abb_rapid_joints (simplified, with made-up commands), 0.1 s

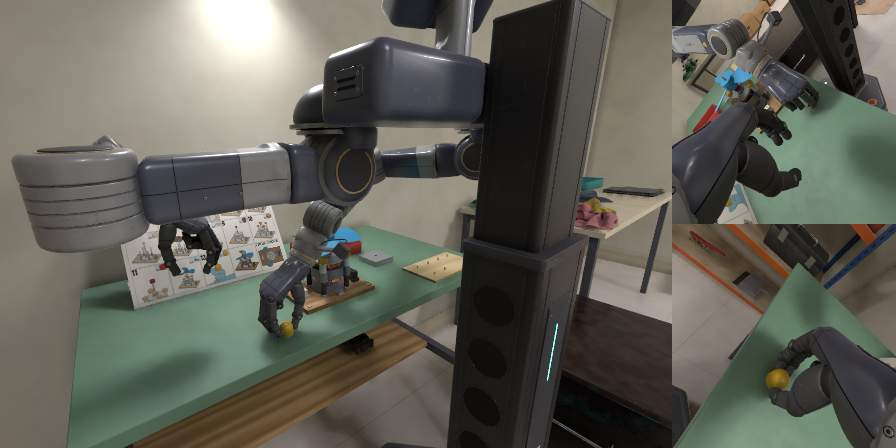R joints -21 82 -107 91 59 -41 38, 215 247 19, 0 -1 -100, 0 100 -1, 20, tips 15 27 124, 24 62 125, 6 61 125, -10 40 65, -21 39 58. L joints 88 89 -86 89 125 -104 -104, 320 385 152, 1 0 -100, 35 94 0, 40, tips 15 -19 124, 24 -74 125, 7 -74 125, -10 -40 66, -22 -39 59. Torso joints 526. Base. Camera -312 503 388, 78 -58 -26, -60 -80 -2
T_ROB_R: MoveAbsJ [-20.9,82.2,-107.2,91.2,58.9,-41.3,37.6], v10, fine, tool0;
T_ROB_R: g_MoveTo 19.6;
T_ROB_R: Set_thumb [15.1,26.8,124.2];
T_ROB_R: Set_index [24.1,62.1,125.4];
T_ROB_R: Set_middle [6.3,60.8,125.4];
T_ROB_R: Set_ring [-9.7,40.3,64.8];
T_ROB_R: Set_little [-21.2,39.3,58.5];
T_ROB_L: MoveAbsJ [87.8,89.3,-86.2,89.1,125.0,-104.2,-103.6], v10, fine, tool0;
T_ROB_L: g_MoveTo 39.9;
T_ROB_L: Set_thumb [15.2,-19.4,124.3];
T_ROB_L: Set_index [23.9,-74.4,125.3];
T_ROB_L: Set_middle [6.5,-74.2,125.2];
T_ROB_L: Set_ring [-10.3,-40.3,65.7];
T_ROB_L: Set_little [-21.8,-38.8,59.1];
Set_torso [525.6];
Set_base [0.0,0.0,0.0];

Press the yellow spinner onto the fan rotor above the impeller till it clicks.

T_ROB_R: MoveAbsJ [-20.3,84.3,-105.4,92.7,61.5,-42.9,36.7], v100, fine, tool0;
T_ROB_R: g_MoveTo 3.6;
T_ROB_R: Set_thumb [18.1,55.3,113.7];
T_ROB_R: Set_index [21.5,48.1,120.4];
T_ROB_R: Set_middle [5.4,47.3,119.0];
T_ROB_R: Set_ring [-9.7,40.2,61.8];
T_ROB_R: Set_little [-20.5,39.9,56.1];
T_ROB_L: Set_thumb [15.4,-19.2,124.4];
T_ROB_L: Set_index [23.8,-74.5,125.3];
T_ROB_L: Set_middle [6.8,-74.6,125.2];
T_ROB_L: Set_ring [-10.3,-40.2,65.6];
T_ROB_L: Set_little [-21.5,-38.8,59.2];
